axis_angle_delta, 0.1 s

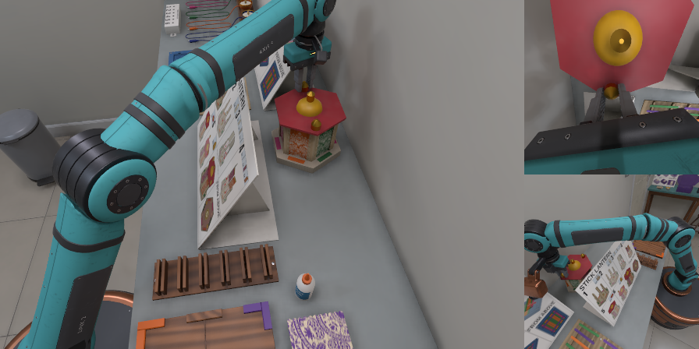R 338 868 165, 0 0 -100, -65 -76 0, 24. Base. Camera 523 168 700, -25 56 -79, 92 39 -2

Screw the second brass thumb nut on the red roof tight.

position: 0.1 -0.2 0.1; rotation: 0.01 -0.01 1.00 16.5; gripper: 3.9
base: 0.0 0.0 0.0
